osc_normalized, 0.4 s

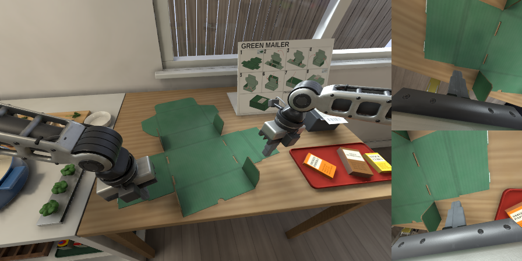R 398 -276 56, -3 12 -99, 23 -96 -13, 0. L 305 105 57, 3 -12 -99, 23 -96 13, 0. Base. Head -7 46. Camera 120 -10 473, 69 -8 -72, -12 -99 0

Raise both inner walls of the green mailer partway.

[0.458, -0.379, -0.083, -0.147, -0.036, 0.000, 1.00, 0.241, 0.547, -0.087, 0.141, 0.030, 0.000, 1.00, 0.000, 0.000, 0.000, 0.000, 0.000]
